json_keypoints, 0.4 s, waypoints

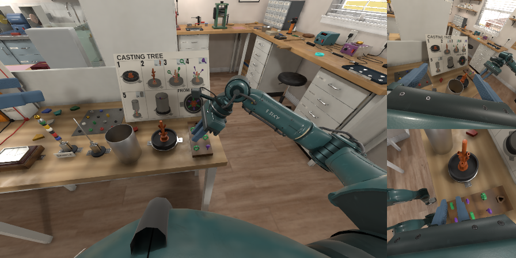R 445 -97 96, 9 53 -84, 99 -17 -1, 22. L 452 277 313, 70 -65 -29, -68 -73 2, 110. Base. Camera 109 -17 462, 70 -15 -70, -21 -98 0
{"right": {"points": [434.7, -160.4, 197.7, 424.5, -93.5, 96.5, 465.5, -100.6, 96.3]}, "left": {"points": [367.6, 355.3, 347.4, 407.5, 229.1, 314.3, 495.6, 324.6, 311.6]}, "base": [0.0, 0.0, 0.000]}

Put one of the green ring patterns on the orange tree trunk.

{"right": {"points": [431.8, -169.6, 169.3, 416.0, -105.3, 67.1, 457.4, -109.1, 66.7]}, "left": {"points": [367.7, 355.3, 347.3, 407.6, 229.1, 314.1, 495.7, 324.7, 311.4]}}
